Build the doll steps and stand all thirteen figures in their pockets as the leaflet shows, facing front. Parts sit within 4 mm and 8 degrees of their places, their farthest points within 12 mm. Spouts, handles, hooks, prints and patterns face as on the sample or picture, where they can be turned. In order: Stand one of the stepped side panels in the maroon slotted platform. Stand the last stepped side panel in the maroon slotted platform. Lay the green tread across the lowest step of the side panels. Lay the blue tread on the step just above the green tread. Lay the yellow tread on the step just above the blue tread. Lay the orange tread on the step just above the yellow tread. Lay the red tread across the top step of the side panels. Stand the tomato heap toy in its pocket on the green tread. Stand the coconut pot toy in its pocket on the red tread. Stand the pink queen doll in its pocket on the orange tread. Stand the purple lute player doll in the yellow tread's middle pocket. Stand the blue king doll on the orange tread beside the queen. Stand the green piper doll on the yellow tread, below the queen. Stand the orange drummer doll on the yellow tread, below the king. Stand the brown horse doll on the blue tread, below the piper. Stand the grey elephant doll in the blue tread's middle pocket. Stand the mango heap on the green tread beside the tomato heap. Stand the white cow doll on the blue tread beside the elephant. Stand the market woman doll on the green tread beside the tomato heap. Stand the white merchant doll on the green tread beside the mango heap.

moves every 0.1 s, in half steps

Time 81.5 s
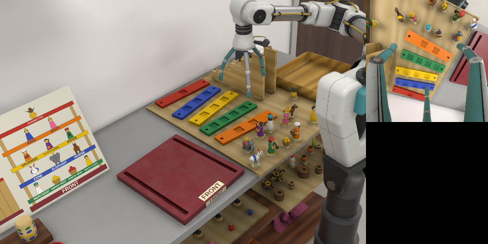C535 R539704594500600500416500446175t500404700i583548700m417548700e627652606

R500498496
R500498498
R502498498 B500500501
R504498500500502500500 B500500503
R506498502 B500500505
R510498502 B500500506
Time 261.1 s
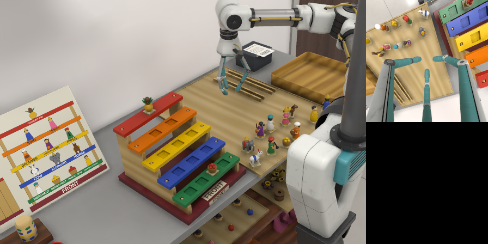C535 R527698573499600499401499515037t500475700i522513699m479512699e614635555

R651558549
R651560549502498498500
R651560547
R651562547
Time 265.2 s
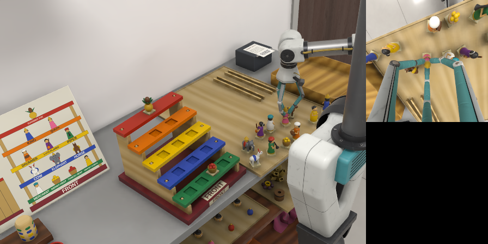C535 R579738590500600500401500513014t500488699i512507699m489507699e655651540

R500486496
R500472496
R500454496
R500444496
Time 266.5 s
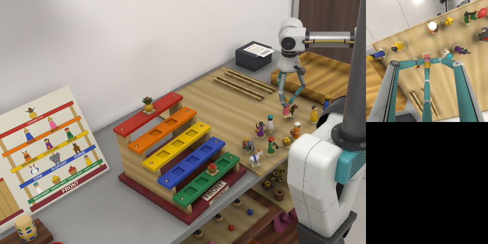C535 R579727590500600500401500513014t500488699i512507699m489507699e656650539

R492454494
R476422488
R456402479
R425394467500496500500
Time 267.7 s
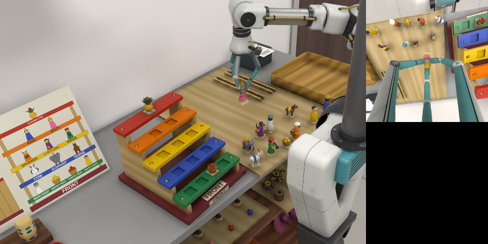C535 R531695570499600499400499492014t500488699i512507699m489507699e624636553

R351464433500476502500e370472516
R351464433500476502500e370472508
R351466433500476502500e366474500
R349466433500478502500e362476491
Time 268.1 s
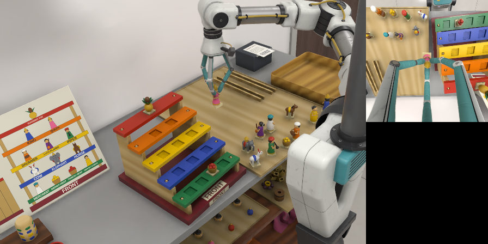C535 R507690560499600499402499479014t500488699i512507699m489507699e601631555

R349468433500482502500e362474481
R349472433500482502500
R353480433500484504500
R367492440
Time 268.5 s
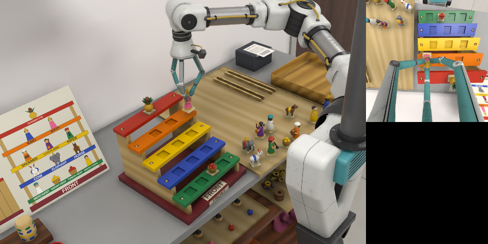C535 R483686550498600498405498469014t500488699i512507699m489507699e578627551

R387506448500494502500
R423516465
R456522479
R484520490
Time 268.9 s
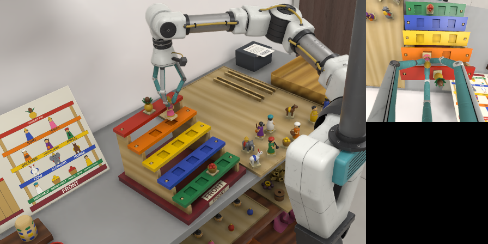C535 R470689545498600498405498468014t500488699i512507699m489507699e563628546

R496514494502500502500
hold
R498502496
hold
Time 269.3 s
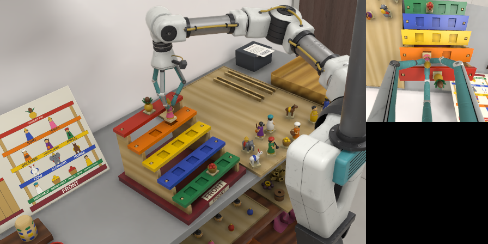C535 R470690545498600499405497468014t500488699i512507699m489507699e563629546

hold
hold
R502500494t500505499i490495496
R504504492
R504504492498500502500
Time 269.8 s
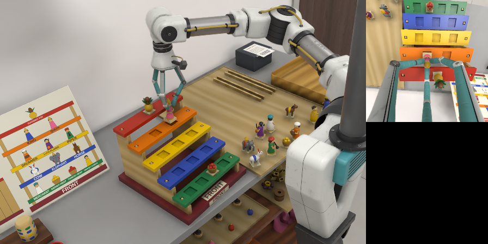C535 R470691544497600499405497468014t500487699i512507699m488506699e563630547

R502504494
R502504496i492495497e504498502
R500506496500500500500
R500508496
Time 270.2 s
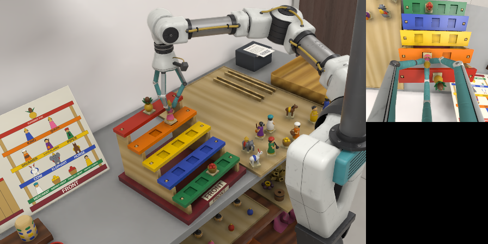C535 R470692544497600498405496468014t500487700i512507699m488506699e564629547

R500510496
hold
R500506496
Rt500506498i493495497m506497498
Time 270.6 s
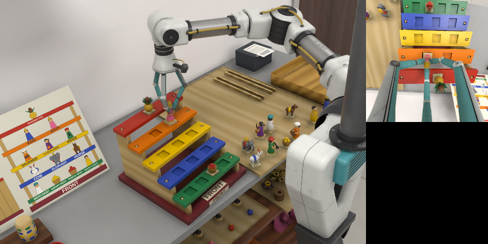C535 R470693544497600498405496468013t500487699i511507698m489506698e564630547

R500502496
hold
hold
hold
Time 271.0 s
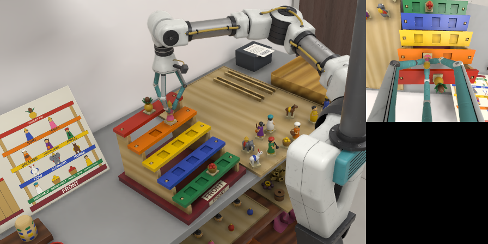C535 R470694544497600498405496468012t500488699i511507698m489506698e564630547

hold
hold
Ri494494497
R502500496
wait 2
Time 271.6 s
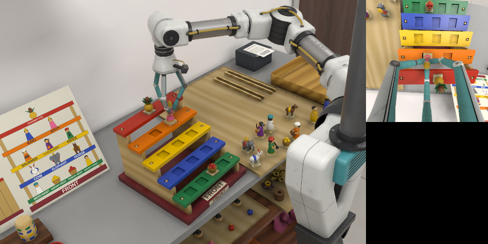C535 R470694544497600498405496468011t500488699i511506698m490506698e564630547

R500498496
hold
Ri495494498
hold
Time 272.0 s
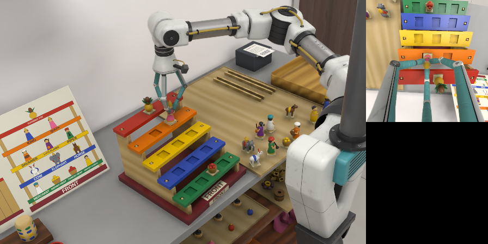C535 R470694544497600498405496468011t500488699i511506698m490506698e564630547

R500488496
R500478496
R500476496
R500480496
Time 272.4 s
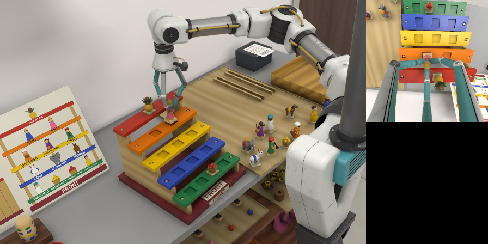C535 R470692544497600498405496468012t500488699i511506698m490506698e564629547

hold
Rt500506498m504496499
hold
hold
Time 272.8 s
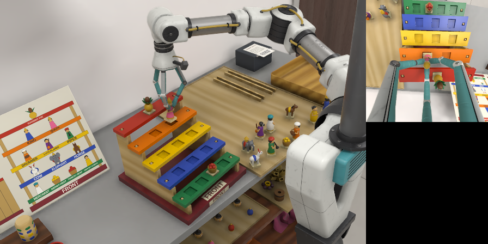C535 R470691544497600498405496468012t500488699i511506698m490506699e564629547

R496502496504504492500
R494508496508506488500
R492510496508506486500
R492508494506504490500
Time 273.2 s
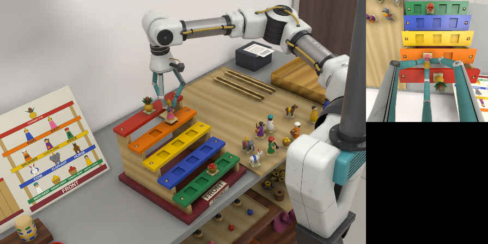C535 R470692544503600501405503470012t500488699i511506698m490506699e560628545

hold
hold
hold
R502500496502500502500
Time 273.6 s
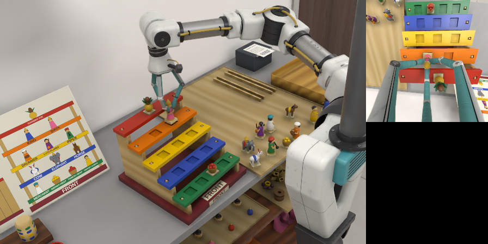C535 R470693544504600502404504471012t500488699i511506698m490506699e558628544

R504504496504500502500
R504506496
R504506496504500502500
R500508496
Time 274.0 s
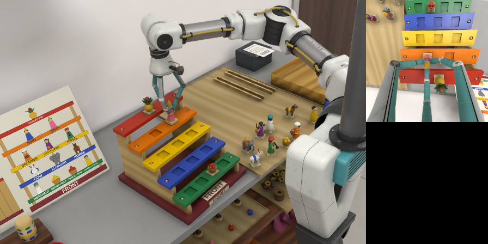C535 R470694544503600504404504471012t500488699i511506698m490506699e560629545

R500508496
R500508496
hold
hold
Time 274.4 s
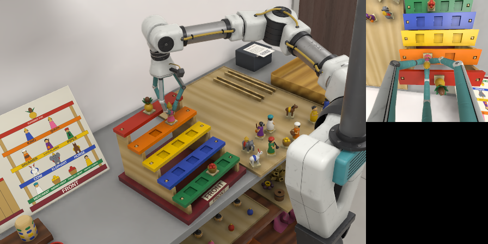C535 R470695544502600504404504471012t500488699i511506698m490506699e560630545

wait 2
Rt500503499i498497499m502498499
Rt500501500i500500501m501500500
Rt500499500i501501500m499501500
R500500496t500498500i501501500m498501500
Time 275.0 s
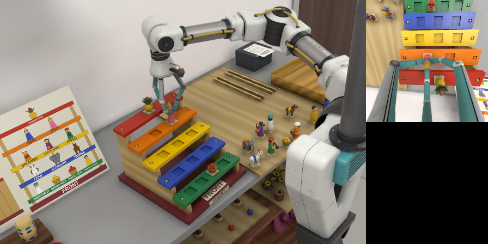C535 R470695544502600504404504471014t500487699i512507699m489507699e560630545

Rt500498500i502501500m498501500
Rt500497500i502501500m497501500
Rt500492500i507504500m493504500
Rt500492500m493504500
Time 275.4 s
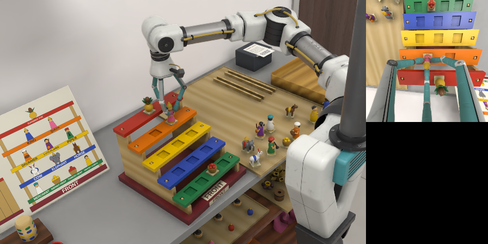C535 R470696544502600504404504471023t500482699i516509699m485508699e560630545

Ri504502501
Ri501501501
R500486496
R500468496
R512456500
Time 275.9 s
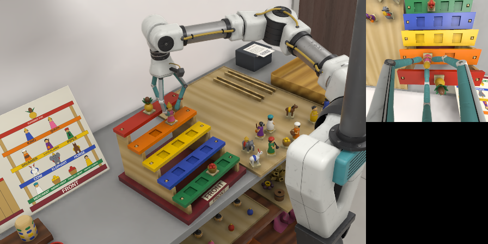C535 R470694544502600504404504471033t500477699i520512700m480511699e560629545

R532456509
R566476521498502500500t500498500i502501500m498501501e566492525
R601506534498504500500e601508540
R627532542498504502500e627520546
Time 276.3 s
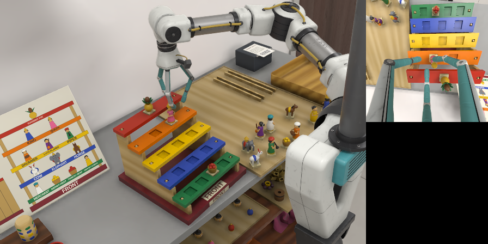C535 R478690547502600504404503471037t500475700i521512700m479512700e568627548

R639548547498504502500e641532545
R643554547498504500500e645538537
R643554547498504500500e644540527
R643554545498504500500e642540517
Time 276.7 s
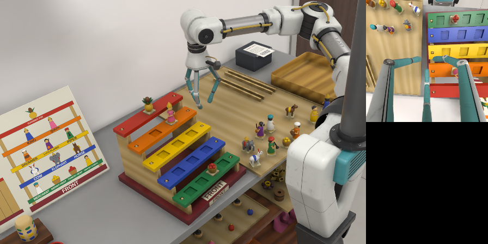C535 R501698555501600503404502474037t500475700i522513700m478512700e592632555

R643554545498506500500e644540507
R643556545498506500500e644538497
R641558547498506500500
R639564547498504500500
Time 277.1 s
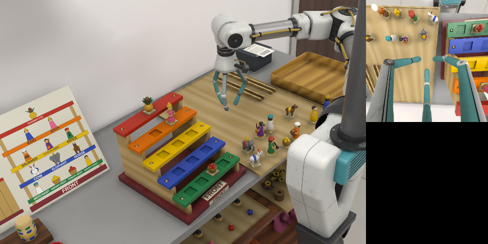C535 R524708563501600502403501477037t500475700i522513700m478512700e615639555

R635570545498504500500
R625578540498506500500
R609584534498506500500
R580580525
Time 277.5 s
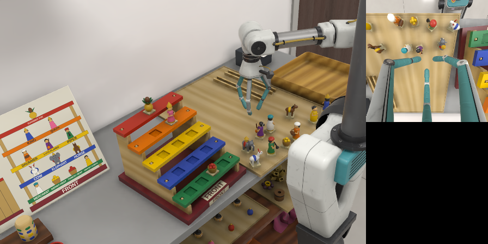C535 R545720571500600500402500479037t500475700i522513700m478512700e634646551

R550568515500504500500
R524548504
R508528498
R502512498
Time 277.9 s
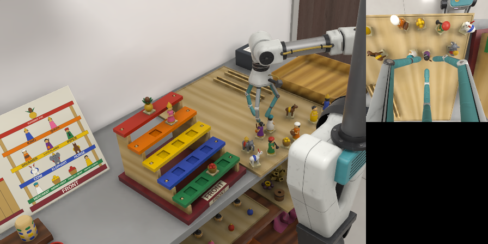C535 R551730573500600500402500481037t500475700i522513700m478512700e639649549

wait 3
R500498496
hold
hold
R502514494
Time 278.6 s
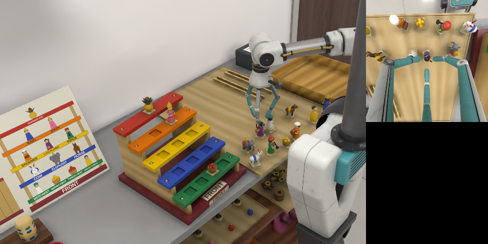C535 R551731573500600500402500481037t500475700i522513700m478512700e639649549

R504530492e504502500
R504542492
R502538496
R500526496
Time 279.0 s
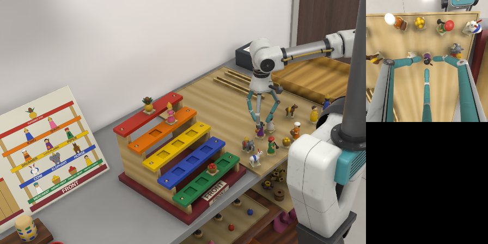C535 R552736572500600500402500481037t500475700i522513700m478512700e639650549

hold
hold
Rt500503500i497498500m503498500
Rt500508500i493496500m508496500
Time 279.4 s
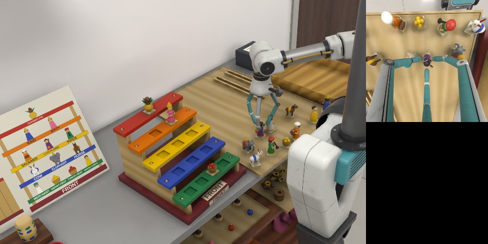C535 R552738572500600500402500481036t500476699i521512700m479512700e639650549

Rt500512500i489494500m511494500
Rt500501499i498499499m503499499
Rt500506498i493496497m508496497
Rt500507498i491495497m509495497
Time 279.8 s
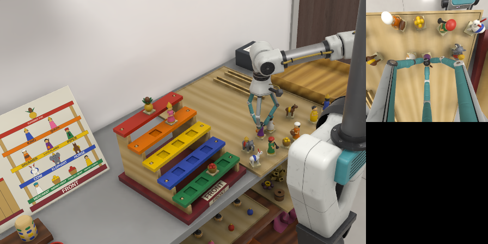C535 R552738572500600500402500481017t500484698i513508698m488507699e639650549

hold
hold
R500496496m508495497
R500486496
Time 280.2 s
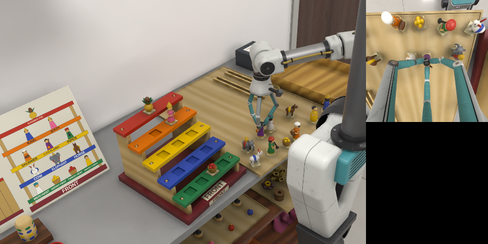C535 R552738572500600500402500481015t500485699i512507699m489507699e639650549

R500472496
R500454498
R500444498
R500448496
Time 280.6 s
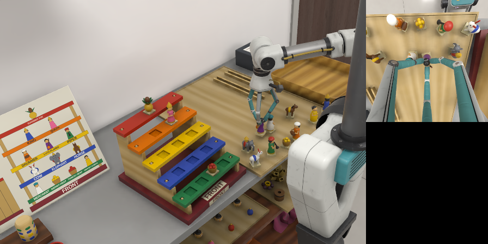C535 R552733572500600500402500481015t500485699i512507699m489507699e640649548

R500458496
R498470496
hold
R500490496
